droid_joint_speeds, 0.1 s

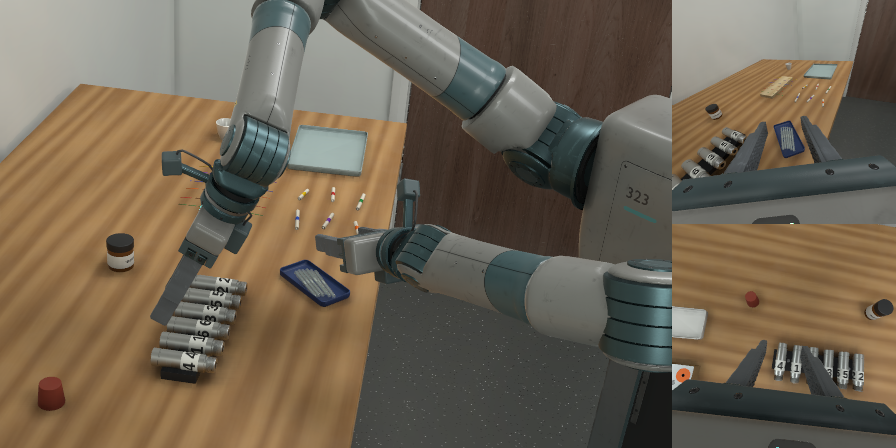R joints -40 135 28 109 90 -67 104, 619 -461 121, 24 -34 -91, -81 -58 0, 60. L joints 101 -10 -106 100 -38 6 -46, 334 -405 134, -34 -85 -40, -93 37 0, 60. Torso joints 562. Camera 1325 427 876, -66 -57 -48, -68 73 8

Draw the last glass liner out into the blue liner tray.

done
